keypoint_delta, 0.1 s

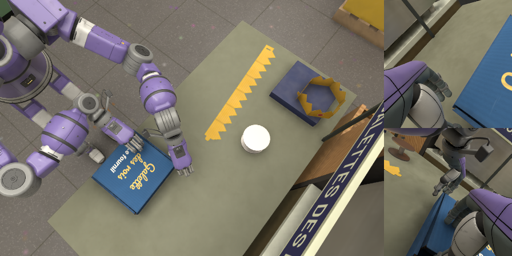R -221 940 271, 20 97 -14, 77 -25 -58, 54, tips 16 11 125, 21 80 126, 4 82 125, -13 70 121. L -53 964 190, 0 100 0, -40 0 92, 48, tips 15 -15 124, 21 -78 126, 4 -78 125, -12 -79 121. Base. Camera 1018, 0 95 32, 100 0 0

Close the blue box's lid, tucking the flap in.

R505506495498496500474513518t502538491i500477496m501483498r500498500 L501501500499500504502500495t500500500m500500500r500500500
